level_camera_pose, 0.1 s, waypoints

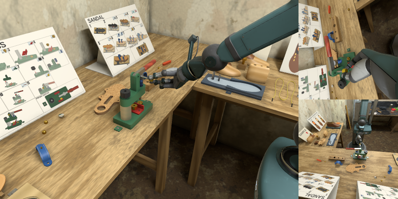R 23 385 706, -96 19 18, 26 86 44, 3, tips 15 34 124, 16 58 126, 6 45 63. Base. Camera 554, 2 55 83, 100 -3 0
R506596427404519518526586544003t500500500i500500500m500500500 B500500500

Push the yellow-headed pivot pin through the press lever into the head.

R505597426404519518526586544000t502518494i503483493
